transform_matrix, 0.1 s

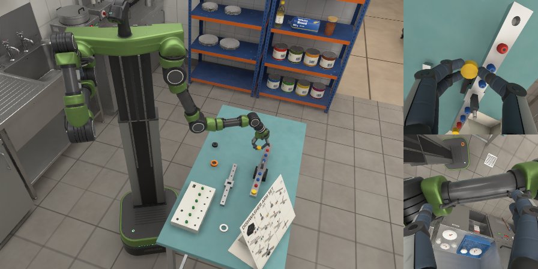R 261 -204 1657, -1 0 -100, 100 0 -1, 126, tips 0 -75 146, 12 74 147, -12 74 147. L 104 755 989, -1 0 -100, 26 97 0, 20, tips 0 18 145, 12 -19 146, -12 -19 146. Base. Camera 1503 111 2451, -72 13 -68, 16 99 3
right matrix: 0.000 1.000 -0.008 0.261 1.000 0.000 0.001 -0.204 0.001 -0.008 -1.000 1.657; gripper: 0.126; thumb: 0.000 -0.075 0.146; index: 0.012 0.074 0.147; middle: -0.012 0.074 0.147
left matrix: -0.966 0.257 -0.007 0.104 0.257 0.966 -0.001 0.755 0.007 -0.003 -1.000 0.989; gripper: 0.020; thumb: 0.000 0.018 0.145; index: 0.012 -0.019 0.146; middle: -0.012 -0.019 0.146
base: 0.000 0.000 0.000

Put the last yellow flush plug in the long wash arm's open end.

right matrix: 0.000 1.000 -0.004 0.254 1.000 0.000 0.000 -0.203 0.000 -0.004 -1.000 1.658
left matrix: -0.967 0.256 -0.003 0.100 0.256 0.967 -0.004 0.755 0.001 -0.005 -1.000 0.989; gripper: 0.005; thumb: 0.000 0.005 0.139; index: 0.012 -0.006 0.142; middle: -0.012 -0.007 0.142
base: -0.033 0.015 -0.034
